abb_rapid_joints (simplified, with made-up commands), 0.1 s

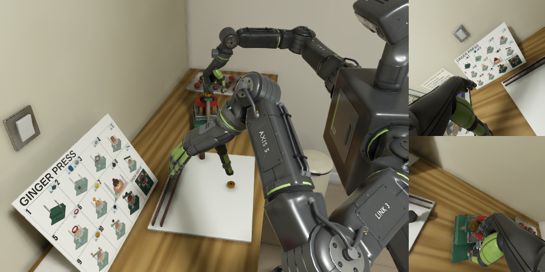R joints 120 74 -114 95 85 -80 42, 464 -445 212, -27 11 -96, 89 -36 -29, 23, tips 15 20 124, 14 72 125, 6 43 74, -10 40 66, -21 39 60. L joints 89 51 -58 121 71 -102 62, 449 194 307, 0 0 -100, -100 0 0, 96, tips 15 12 123, 21 -106 124, 4 -106 125, -13 -107 122, -28 -104 102. Torso joints 441. Base. Camera 385 727 736, 9 -84 -54, -99 -11 -1
T_ROB_R: MoveAbsJ [120.0,74.0,-113.8,94.9,84.9,-79.5,42.0], v10, fine, tool0;
T_ROB_R: g_MoveTo 23.0;
T_ROB_R: Set_thumb [14.7,19.8,123.9];
T_ROB_R: Set_index [14.3,72.1,125.0];
T_ROB_R: Set_middle [6.4,43.5,73.9];
T_ROB_R: Set_ring [-10.0,40.2,65.8];
T_ROB_R: Set_little [-21.4,39.3,59.6];
T_ROB_L: MoveAbsJ [89.1,51.1,-58.1,121.2,70.7,-102.1,61.6], v10, fine, tool0;
T_ROB_L: g_MoveTo 96.0;
T_ROB_L: Set_thumb [15.0,12.0,123.1];
T_ROB_L: Set_index [21.1,-105.6,124.2];
T_ROB_L: Set_middle [4.0,-106.2,125.3];
T_ROB_L: Set_ring [-12.6,-106.9,121.5];
T_ROB_L: Set_little [-28.2,-104.4,102.2];
Set_torso [441.0];
Set_base [0.0,0.0,0.0];

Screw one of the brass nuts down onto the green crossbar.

T_ROB_R: MoveAbsJ [120.1,73.8,-113.6,95.3,85.1,-79.5,42.3], v20, fine, tool0;
T_ROB_R: g_MoveTo 21.1;
T_ROB_R: Set_thumb [14.2,19.5,123.8];
T_ROB_R: Set_index [15.5,68.7,124.4];
T_ROB_R: Set_middle [6.3,43.6,74.2];
T_ROB_R: Set_ring [-10.0,40.1,65.8];
T_ROB_R: Set_little [-21.2,39.5,59.7];
T_ROB_L: MoveAbsJ [89.1,51.3,-58.0,121.2,70.7,-102.0,61.5], v10, fine, tool0;
Set_base [0.1,0.0,0.0];
